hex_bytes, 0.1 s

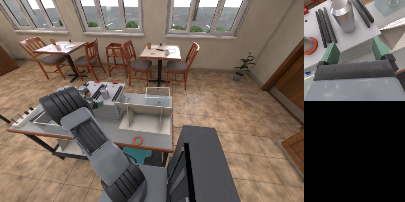R -394 537 571, 37 47 80, 91 0 -42, 88. Base. Head -83 43. Camera 1529, 0 68 73, 100 0 0

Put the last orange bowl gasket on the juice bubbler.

78B94A84B753808852114800800800800800
